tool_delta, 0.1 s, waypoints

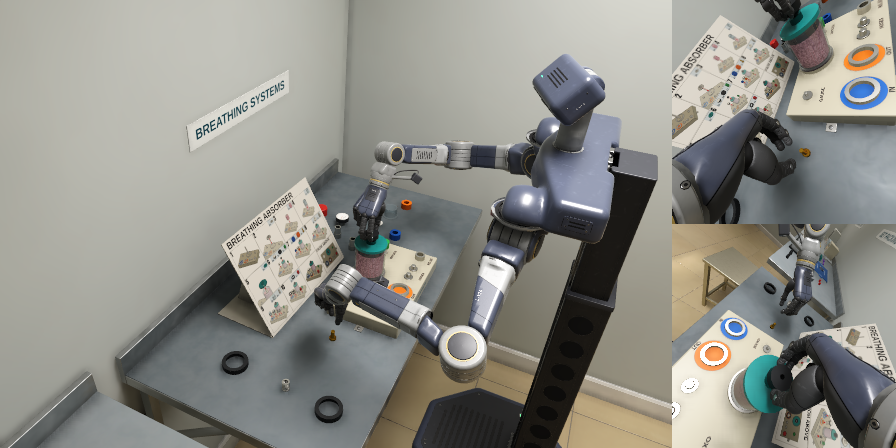R 132 911 1311, 0 100 1, -50 1 -87, 35, tips 14 21 124, 24 70 125, 6 70 125, -10 40 62, -21 39 56. L 31 999 1053, 0 100 0, 24 0 -97, 20, tips 15 -30 124, 24 -64 125, 6 -64 125, -10 -40 66, -21 -39 59. Base. Camera 1928, 2 56 83, 100 -3 0

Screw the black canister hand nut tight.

R500500500499501568486t502517496i499491498m500490497r500500497l500500499 L500500501499500499499t500500500i500500500m500500500r500500500l500500501 B500500500
